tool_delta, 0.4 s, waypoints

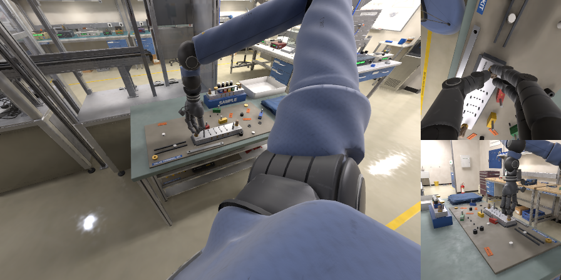R -76 496 588, 0 100 0, -68 0 73, 1, tips 0 -12 176, 15 9 178, -15 14 178. Base. Head -48 44. Camera 585, 0 70 72, 100 0 0

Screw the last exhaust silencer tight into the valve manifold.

R501501500499500536499t500507497i500493497m500494498 B500500500 E500500
